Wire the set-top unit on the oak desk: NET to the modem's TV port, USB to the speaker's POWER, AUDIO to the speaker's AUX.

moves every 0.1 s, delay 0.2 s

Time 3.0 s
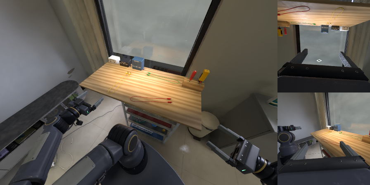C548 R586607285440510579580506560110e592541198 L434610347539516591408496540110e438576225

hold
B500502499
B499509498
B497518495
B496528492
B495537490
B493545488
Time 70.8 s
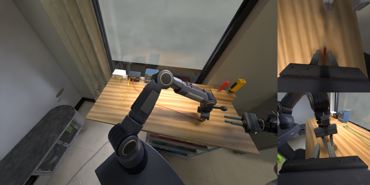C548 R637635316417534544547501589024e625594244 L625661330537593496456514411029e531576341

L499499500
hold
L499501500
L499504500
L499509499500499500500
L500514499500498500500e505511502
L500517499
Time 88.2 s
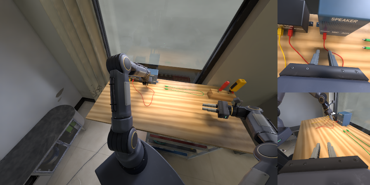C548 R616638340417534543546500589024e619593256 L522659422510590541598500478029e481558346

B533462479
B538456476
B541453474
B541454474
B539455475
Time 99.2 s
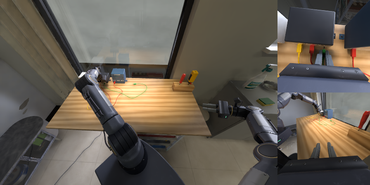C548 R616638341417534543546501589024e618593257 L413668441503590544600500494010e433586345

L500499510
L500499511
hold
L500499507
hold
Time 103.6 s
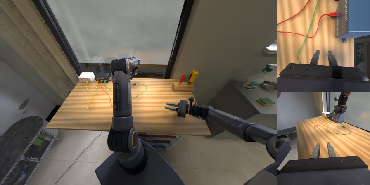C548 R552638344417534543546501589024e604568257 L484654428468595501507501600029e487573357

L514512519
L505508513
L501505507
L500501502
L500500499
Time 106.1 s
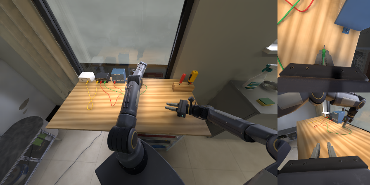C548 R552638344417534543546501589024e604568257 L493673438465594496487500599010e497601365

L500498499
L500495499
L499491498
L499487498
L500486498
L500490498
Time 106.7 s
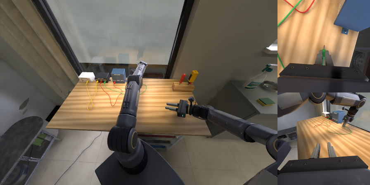C548 R552638344417534543546501589024e604568257 L493670438465594496487500599010e497600365

hold
hold
hold
L500495496
L500491493
L499484483
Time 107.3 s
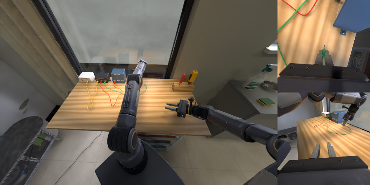C548 R552638344417534543546501589024e604568257 L493668438465594496487500599010e497598365

L499481472
L499481461e486445480
L498486454
L498491458499500499500
L499494467
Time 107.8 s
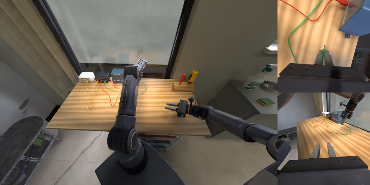C548 R552638344417534543546501589024e604568257 L492661426465594497487499599010e491573356

L499497480499500500500
L500498488
L500499494
L500499497
hold
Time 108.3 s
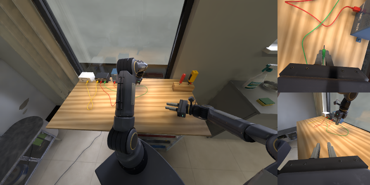C548 R552638344417534543546501589024e604568257 L492659413466594496487500599010e489564351

hold
B500500505
B498500518
L499499499 B495499536
B493499551
B493499559
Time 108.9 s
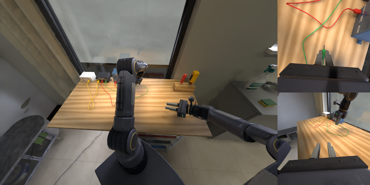C548 R552638344417534543546501589024e603568258 L491659413465594496487500599010e486564351

B493500558
B494500550
B495500536
hold
R501499498
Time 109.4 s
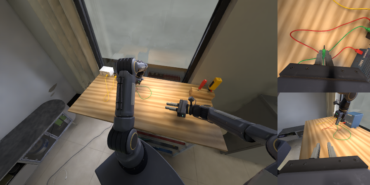C548 R552638344417534543546501589024e604568257 L492659413466594496487500599010e489564351

hold
hold
hold
hold
hold
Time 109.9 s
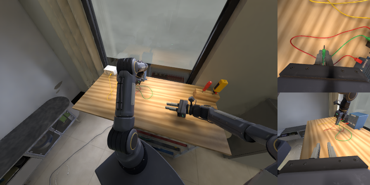C548 R552638344417534543546501589024e604568257 L492659413465594496487500599010e489564351

R500500499 L500496498500501500500
R500501500 L501493498498504499500
R499501500 L504489495494513495500
R499501500 L507488492491522492500
R499500500 L509488488489528490500
R499500501 L511490486488532489500
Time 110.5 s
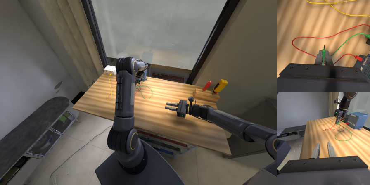C548 R551639344417534543546501589024e604569257 L493655412470595494505508600010e486562350

R499500502 L512492485489533488500
R499501503 L513494485490533487500
R499501504 L513495485492534487500
R499501505 L513495484493535486500
R499501505 L513495484494535486500e483498496
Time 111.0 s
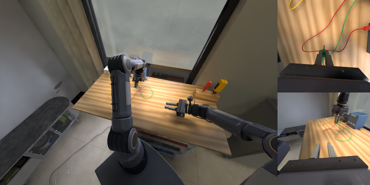C548 R551639346417534543546501589024e603570259 L499652404486598489563518575010e478559347

R498502505 L513496484495534486500e483500498
R498502506 L513497484496535485500
R497503508 L514497484497535485500
R497503509 L514497484499535485500
R496503510 L513498484500535484500
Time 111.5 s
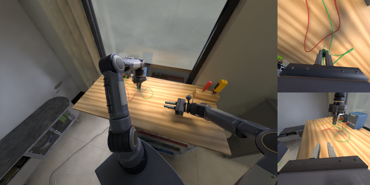C548 R550641349417534543546501589024e602573262 L506651397502599484596502526010e470558345

R497503511 L513498484501534484500
R496504511 L513498484503534484500
R496504510 L514498484504534483500
R496503509 L514497484505533483500
R496503508 L513498485506533483500e483507499
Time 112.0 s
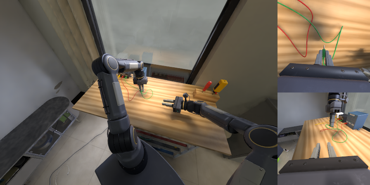C548 R548643356416534543546501589024e600577267 L513650389518596479590475465010e463557342

R495503507 L513498485508533483500
R494503507 L513499485509532482500
R495502507 L514499485510531482500
R495503506 L514499484511532481500
R496502505 L514499484512532481500
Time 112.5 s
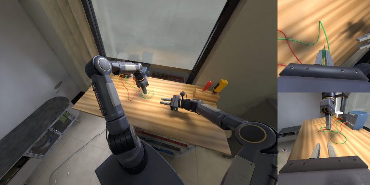C548 R546645361417534543546501589024e598580271 L520649382535590475543461419010e455560342

R497501503 L514499485513530481500
R497500502 L514499485514529481500e481517503
R497500501 L514500485516528481500e479520503
R498500500501500500500 L513500486516526482500
R498500500 L513500488512520486500
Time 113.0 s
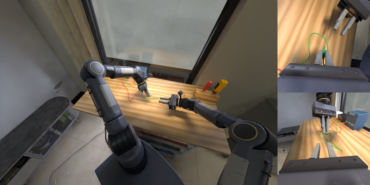C548 R544646363417534543546501589024e596582273 L528650374552581471475482405010e445568342

R497501501 L512501489508514490500
R491503503 L509501492505507495500
R486505505 L505501495
R485505506
R488504506
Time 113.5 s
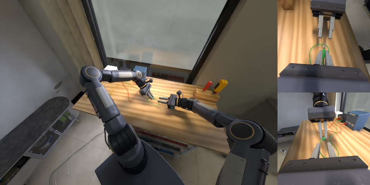C548 R540648365416534543546500589024e595584275 L533650369557576470453500412010e442573344

R491502504
R493501501500500500476
R497500500
hold
L500499498
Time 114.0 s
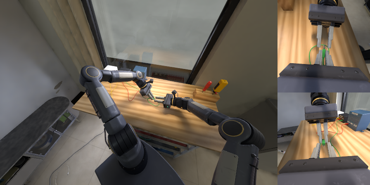C548 R536649368417534543546500589020e592585277 L533650369557576470454500411010e442573344

hold
hold
L500499499500500500519
hold
hold
L500499498
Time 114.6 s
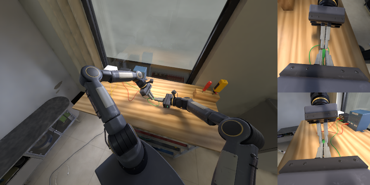C548 R536649368417534543546500589002e592585277 L533650369557576470454500411014e442573344

hold
hold
R500499498497501501500
R500499499482508509500 L500499499500500499500
R500499499465514518500 L500500499499500498500
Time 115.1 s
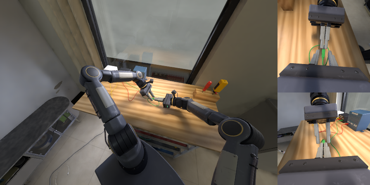C548 R536649368417534543547502588002e592585277 L533650369557576470454500411029e442573344

R499499499457517522500 L500500499499500497500
R500499499456518522500 L500500499499500497500
R500499498455519523500 L501500498499500497500
R500499498456518522500 L501500498499500497500
R500499499455518522500 L501500498499500497500
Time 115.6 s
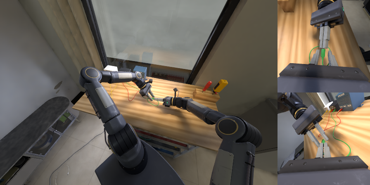C548 R536649368417534544552573543002e588583278 L533651369561573468454500411029e440576345

R500499499458517521500 L500500499498500498471
R500499499473511514500 L500500499499500499500
hold
hold
hold
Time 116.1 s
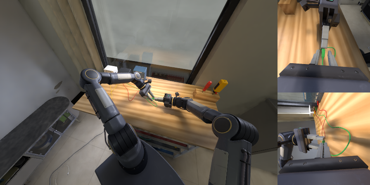C548 R536649368417534543530594484002e585582279 L534651369563570467454500411013e439578345

hold
R500500499500501500522
hold
hold
R500499499
hold
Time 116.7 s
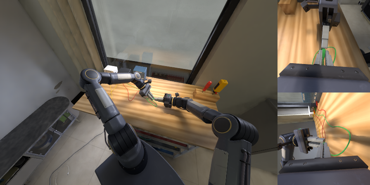C548 R536649368417534544530594484015e585582279 L534651369563570467454500411010e439578345

hold
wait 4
L499499498
hold
hold
hold
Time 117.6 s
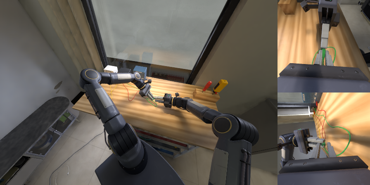C548 R536649368417534544530594484024e585582279 L533651369563570467454500411010e439578345

R506497496 L498500500
R511494493 L497501501
R513494492 L497500503
R511494493502499499500 L497498506500498501500
R513494492509496495500 L495497513499493504500
R517491490518492491500 L492498521498488508500
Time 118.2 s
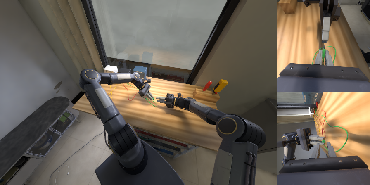C548 R541647365417534544531594486024e588580277 L532652371563571468456499410010e439578345

R518491489526489487500 L488500529497481512500
R518492490530488485500 L484503536496475515500
R517492491531488485500e510496492 L483504539496472515500
R516492491531487485500e510497492 L482506540497470514500
R516492490531487484500 L481507542498467513500
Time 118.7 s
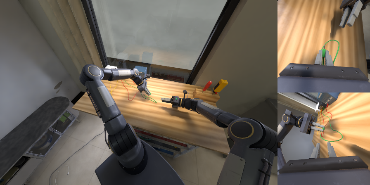C548 R550644361417534544550580532024e594577272 L526653387555582485491488401010e446570344

R517492490531487484500 L481508542499466512500
R517492490531487484500 L482509541501467510500
R516492490531487484500 L483510542502466509500
R514493491529488486500 L484512541502466507500
R513493492525490488500 L485513540503466505500
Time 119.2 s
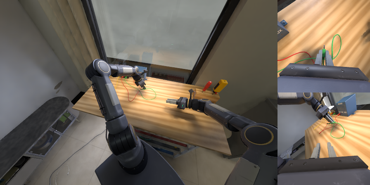C548 R558640356417535544554532578024e600575266 L517658410538592512551490415010e457564346

R511495494518493491500 L486514539505466504500
R507496495511495494500 L489514537506468502500
L493514533506472501500e528509513
L496512528506477500500
L499509520504485500500
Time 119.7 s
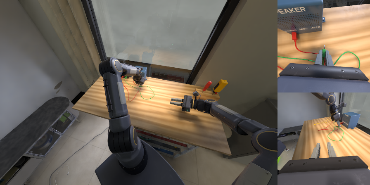C548 R563638354417534543546500589024e604575262 L510666431519591536590498456010e471566352

L502506514502493500500
L502503509
R500499498501500500500 L501502504
L501499501
hold
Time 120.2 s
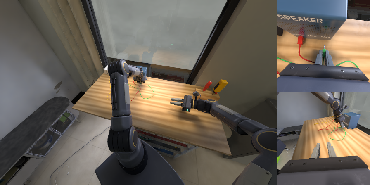C548 R563638353417534543546500589024e604575262 L511669438514590542595500469010e477570355

hold
hold
L501499501500499500500
L502499504
L503499506
L503499506
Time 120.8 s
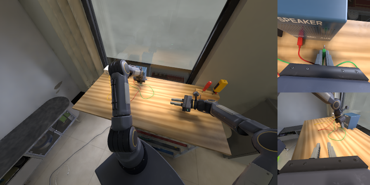C548 R563638353417534544546500589024e604575262 L511669440513590542595500470010e477571356

L502498505
L501499504
L501499503
L501499503
L501498503
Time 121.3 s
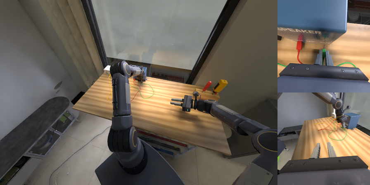C548 R563638353417534544546500589024e604575262 L512669443513590542595500470010e478574357

L502498503
L502498504
L503499507
L503500508
L502500508
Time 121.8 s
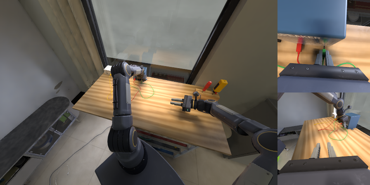C548 R563638354417534544546500589024e604575262 L513669446513590541595500470010e479576359

L503500509
R500500500 L503500510
L502500507
L502500507
hold
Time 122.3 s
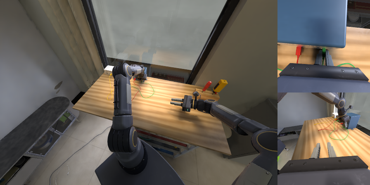C548 R563638354417534544546500589024e604575263 L514669448513591540595500470010e480578360

hold
L501500504
L500500501
L500500499
L500500498
L500500498
hold
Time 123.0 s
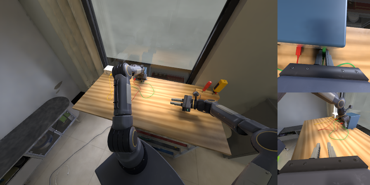C548 R563638354417534544546500589024e604575263 L514669447513590542595500470010e480577359

hold
L500499498500500500519
hold
hold
hold
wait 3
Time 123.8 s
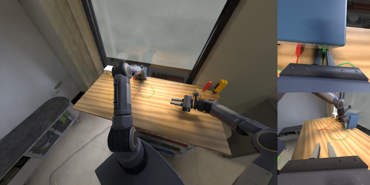C548 R563638354417534544546500589024e604575262 L514669446513590542595500470029e480577359

hold
L499497498
L499493497
L499488495
L498484492
L497485490
L497488490
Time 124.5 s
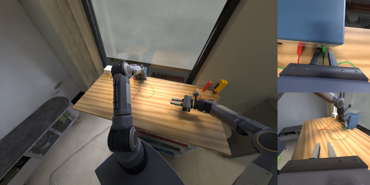C548 R563638354417534544546500589024e604575262 L513665445513590542595500470029e479573357

L496487485
L494481476
L490475463500500500540
L486472452500500500540
L484474447500500500540
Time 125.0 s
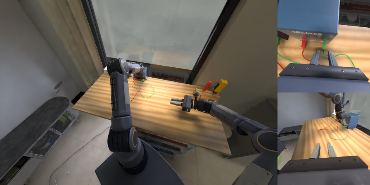C548 R563638353417534544546500589024e604575262 L511658436513590542595500470029e475561348

L484478447500500500540
L487482453500500500540
L490487463499501500528
L493492474
L495495484
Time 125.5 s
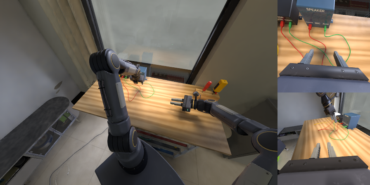C548 R563638354417534544546500589024e604575263 L503646412513589543595500470084e469544329

L498497491
L499498496
hold
hold
hold
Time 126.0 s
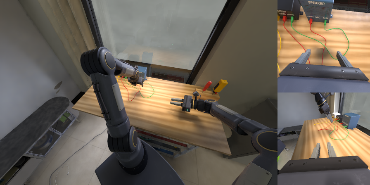C548 R563638354417534544546500589024e604575263 L501645406514590542595500470090e468543325

hold
hold
hold
hold
hold
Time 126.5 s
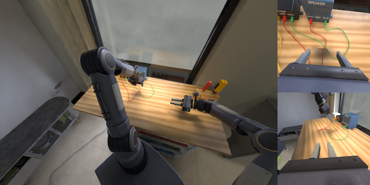C548 R563638354417534544546500589024e604575263 L501645406514590542595500470090e468543325

hold
hold
hold
hold
hold
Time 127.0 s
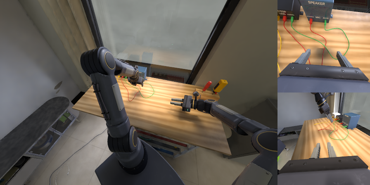C548 R563638354417534544546500589024e604575263 L501645406514590542595500470090e468543325

done
